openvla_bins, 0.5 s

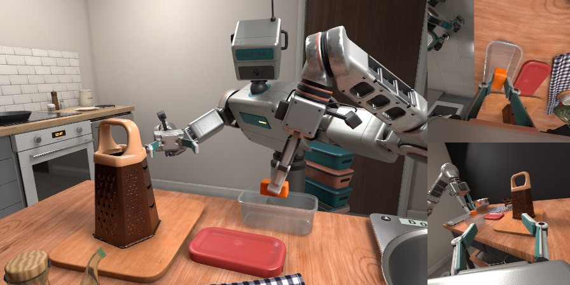R -114 24 812, 25 21 -94, -97 8 -24, 115. L 133 81 587, -28 90 33, -36 22 -91, 30. Camera 315, -2 -97 -23

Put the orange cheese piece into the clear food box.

128 128 128 128 128 128 203 129 167 137 128 128 128 46
